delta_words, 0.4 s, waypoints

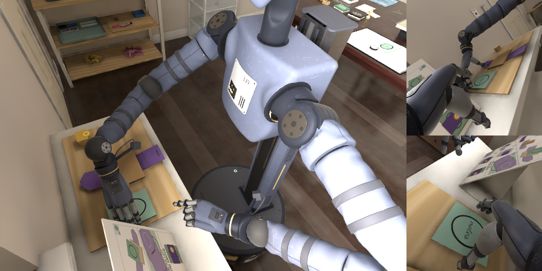R -210 780 361, 4 100 2, 48 0 -88, 96, tips 15 -21 118, 21 114 119, 4 115 120, -12 115 117, -28 110 98. L -12 737 315, -54 82 20, 76 57 -29, 72, tips 15 12 123, 15 -106 124, 6 -43 75, -10 -40 66, -22 -39 60. Base. Camera 821, 3 76 65, 100 -3 0

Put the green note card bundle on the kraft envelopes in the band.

R down 28 near 1 tipaway 0t500505503i500494504m500494504r500494504l500494504 L right 0 close 1t500500500i500500500m500500500r500500501l500500500 B500500500
